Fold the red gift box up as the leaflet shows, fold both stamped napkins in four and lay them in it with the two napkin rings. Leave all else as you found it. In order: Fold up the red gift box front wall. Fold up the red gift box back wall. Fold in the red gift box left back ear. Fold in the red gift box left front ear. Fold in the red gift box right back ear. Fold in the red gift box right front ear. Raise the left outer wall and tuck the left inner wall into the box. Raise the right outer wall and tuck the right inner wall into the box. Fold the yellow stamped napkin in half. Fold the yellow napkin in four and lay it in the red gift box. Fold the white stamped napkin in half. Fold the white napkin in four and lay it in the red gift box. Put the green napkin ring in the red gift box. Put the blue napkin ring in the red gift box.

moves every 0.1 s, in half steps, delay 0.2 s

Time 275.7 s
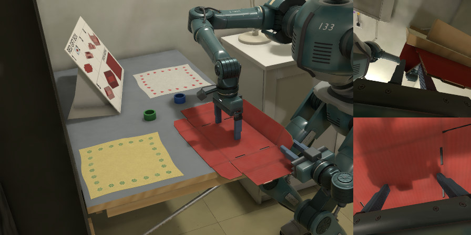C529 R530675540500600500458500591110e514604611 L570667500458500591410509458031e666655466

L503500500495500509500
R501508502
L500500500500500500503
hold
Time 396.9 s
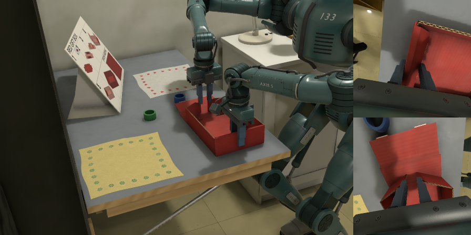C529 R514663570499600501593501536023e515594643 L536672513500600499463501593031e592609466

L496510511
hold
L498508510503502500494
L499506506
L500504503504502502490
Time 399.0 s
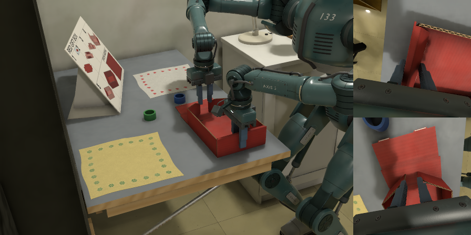C529 R514664570499600501593500536024e515595643 L537672512500600498464502593034e593609465

R502502499 L500510500492502496500
L498512501493502498500
L498512501496500498500
hold
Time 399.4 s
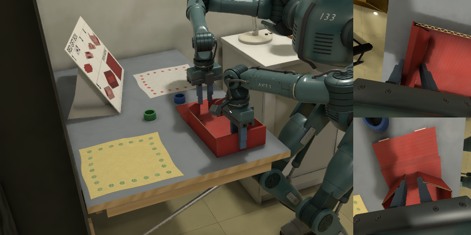C529 R514664570499600501593500536025e515594643 L536673511503600492464509593036e591609467

R502504499 L500506503499500498500
hold
hold
L500504503503502500490
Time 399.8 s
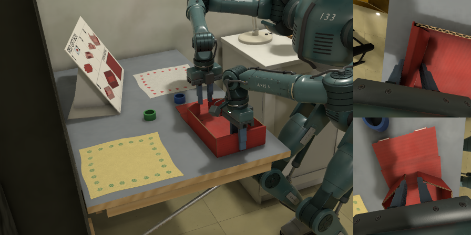C529 R514664570499600501593500536025e515594643 L536674511503599490464510593036e590609467

L501502502504502502490
L503500500504500502490
L502500499504500502490
L500502497504500502490
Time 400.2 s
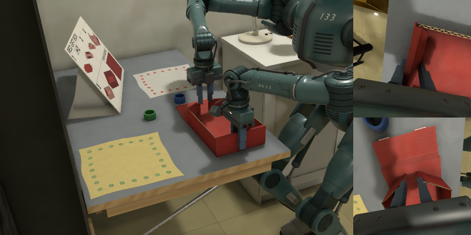C529 R514664570500600500593500536025e515594643 L537673511502600493464507593027e592609466

L502502496503500500490
L502502496503500500490
L502502496503500500491
L502502496503500500492
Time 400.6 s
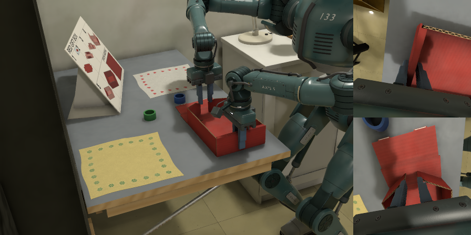C529 R514664570500600500593500536025e515594643 L537673511500600497464503593017e594610465

L500502497503500500493
L500502500500502500495
L498500501500502500495
L498500501503500500495
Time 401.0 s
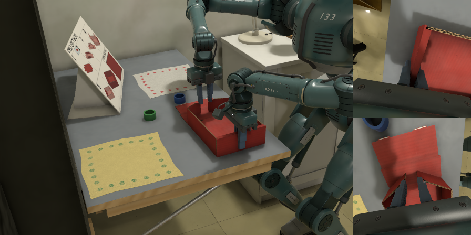C529 R514664570500600500593500536025e515594643 L537673510500600499464500593009e595610463

hold
hold
L498502501503500500507
hold
L498506501
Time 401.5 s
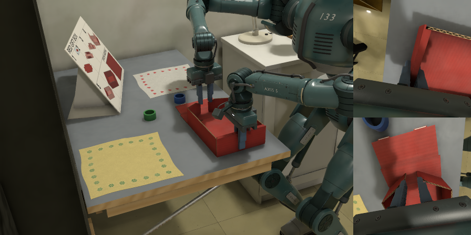C529 R514664570500600500593500536025e515594643 L537673510500600499464500593009e595610464

L498508501
L498512501
L498516501
L500518503
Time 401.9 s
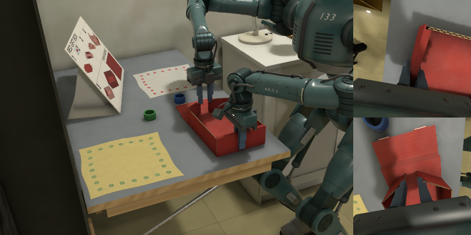C529 R514664570499600500593500536025e515594643 L537674510500600500464500593010e595611463

L500520503502502499507
L501520502
hold
L501514502
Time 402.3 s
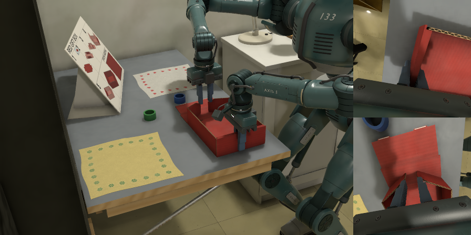C529 R514664570500600500593500536025e515594643 L537675510499600499464500593010e595611464

hold
hold
hold
L501508502502500499510
L501506502502500499505
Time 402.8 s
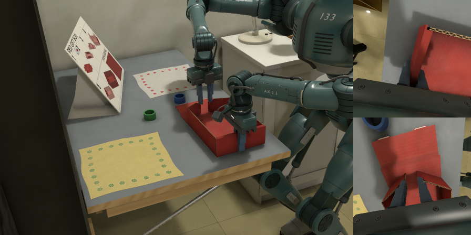C529 R514664570500600500593500536025e515594643 L537675510500600500464500593010e595612464

L500500500
L500498500
R500504500500500500497 L500494500
L500488500
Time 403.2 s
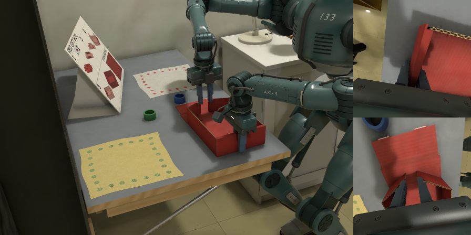C529 R514664570500600500593500536025e515594643 L537676510500600500464500593015e595612464

L500486500
L500484500
L499484498
L499486498
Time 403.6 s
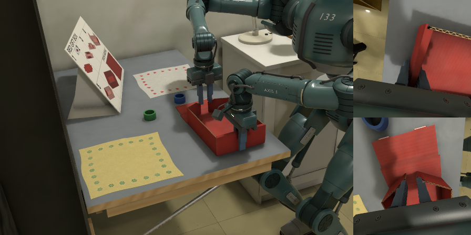C529 R514664570500600500593500536022e515595643 L537673510500600500464500593015e595611463

L500492500
hold
hold
hold
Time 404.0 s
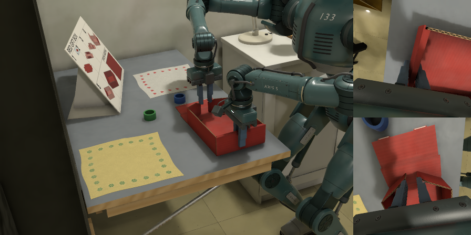C529 R514664570500600500593500536022e515595643 L537671510500600500464500593015e595610463

L499502498500500500485
L499504498
L500506500
L498504501
L500506503
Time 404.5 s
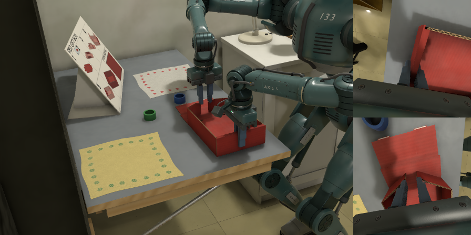C529 R514664570500600500593500536022e515594643 L537672510500600500464500593009e595610463

L500510503e502498499
L500512503
L500518503
L500522503
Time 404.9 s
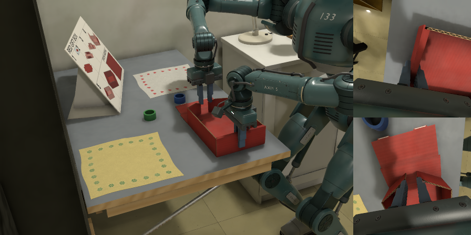C529 R514664570500600500593500536022e515594643 L537672510500600500464500593009e595609463

L500528503
L500532503
L501536502
L501538502
L501540502
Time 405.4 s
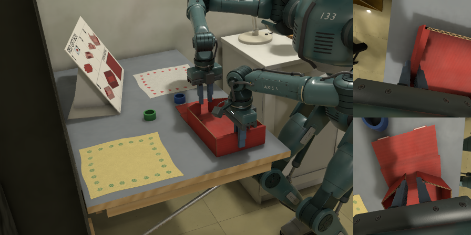C529 R515664570499600500593501536022e515594643 L537672510500600499464501593009e595610464

hold
hold
hold
R499498498 L503528503
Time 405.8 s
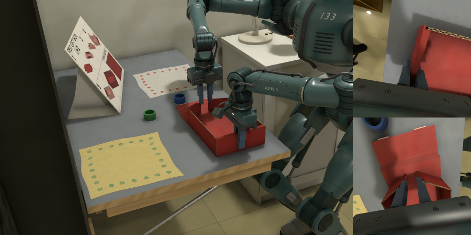C529 R515664570499600500593500536022e515594643 L537673510499600499464500593009e595610464

R497490500499500498505 L503522503
R497472505499492498500 L503518503
R492460512500482500504 L503512503
R490466513497474503500 L503506503
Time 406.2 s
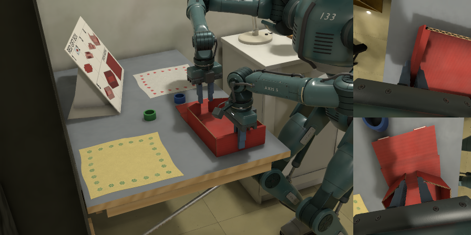C529 R514661570500600500592500538027e515594644 L537673510499600499464500593009e595610463

R492478512494470502500 L503502503
R491484515490468503500 L501500502
R491488518485468504500
R489492522484470505500
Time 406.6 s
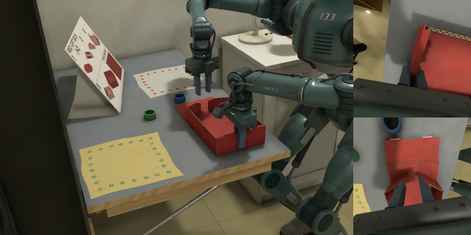C529 R513655573499600495582504557031e517592650 L537673510500600500464500593009e595610463

R489494522482470507503
R491496520484468505500
R491498518484468505503
R493500516484470505500
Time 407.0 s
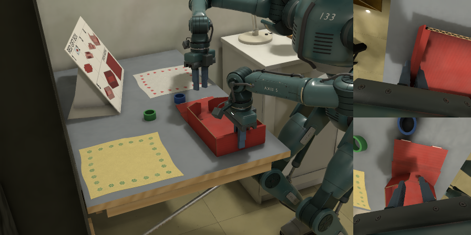C529 R510653578497598482566516574034e521595662 L537673510500600500464500593009e595610463

R493500516484470505500
R493498516484470505500
R493498516484468505500
R493498516484468505500
